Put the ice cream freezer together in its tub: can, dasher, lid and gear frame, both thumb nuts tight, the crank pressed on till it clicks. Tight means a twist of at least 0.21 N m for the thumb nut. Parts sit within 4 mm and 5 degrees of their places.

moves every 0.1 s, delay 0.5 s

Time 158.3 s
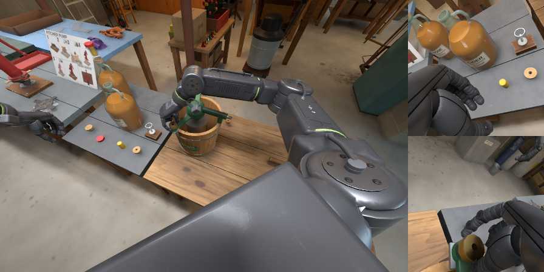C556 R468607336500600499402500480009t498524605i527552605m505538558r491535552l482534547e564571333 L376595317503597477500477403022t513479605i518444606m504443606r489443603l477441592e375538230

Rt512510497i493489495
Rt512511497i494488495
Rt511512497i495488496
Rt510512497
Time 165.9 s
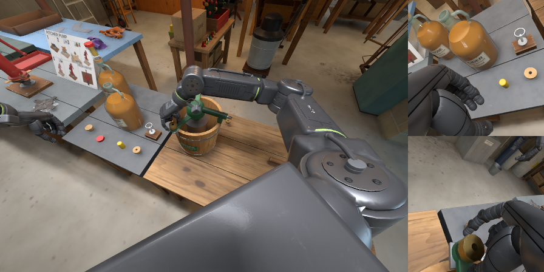C556 R468607336500600499402500480013t497520604i528554605m505538558r491535552l482534547e564571333 L376595317503597477500477403022t513479605i518444606m504443606r489443603l477441592e375538230

Rt512508498i493489495
Rt512509498i493488495
Rt512510497i493488495
Rt512510497i494488495
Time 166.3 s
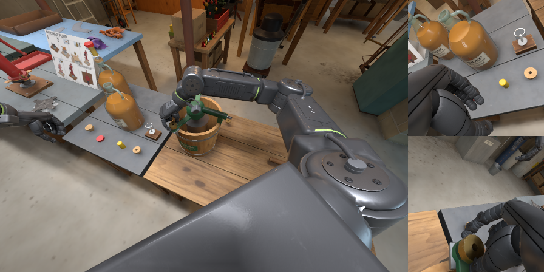C556 R468607336500600499402500480009t500524605i526552606m505538558r491535552l482534547e564571333 L376595317503597477500477403022t513479605i518444606m504443606r489443603l477441592e375538230

Rt512511497
Ri498487496
Rt506497501i498502500
Rt505494501i499505500
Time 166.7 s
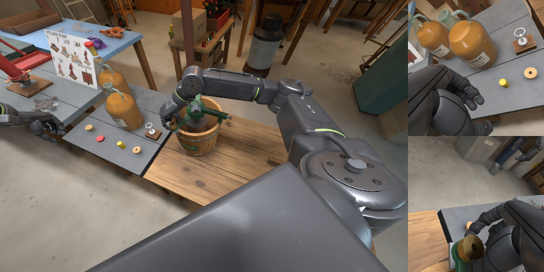C556 R468607336500600499402500480012t503522604i520554606m505538558r491535552l482534547e564571333 L376595317503597477500477403022t513479605i518444606m504443606r489443603l477441592e375538230

Rt503494501
Rt497497500i504502500
Rt490501500i510499500
Rt486505500i513495500
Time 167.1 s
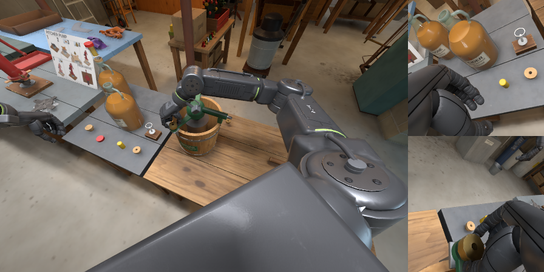C556 R468607336500600499402500480015t508520604i514556605m505538558r491535552l482534547e564571333 L376595317503597477500477403022t513479605i518444606m504443606r489443603l477441592e375538230

Rt488507500i511494500
Rt496509499i504492499
Rt505512499i497489498
Rt510514499i493486496
